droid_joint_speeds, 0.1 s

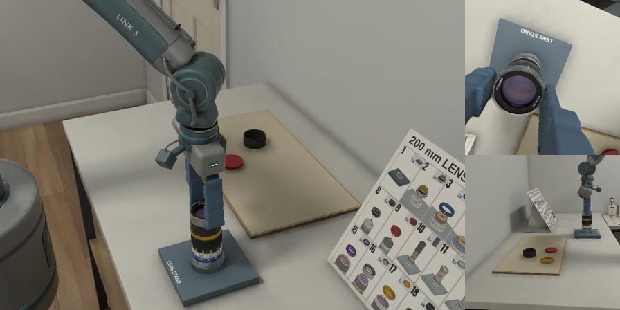R joints 34 23 111 3 47 -38, 437 -262 142, -1 5 -100, -4 100 5, 55. Torso joints 163. Base. Camera 172 -1038 757, 33 78 -53, 92 -40 0

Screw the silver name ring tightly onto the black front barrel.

[0.01, 0.06, -0.10, 0.08, -0.07, 2.10, 0.53, 0.000, 0.000, 0.000, 0.00]
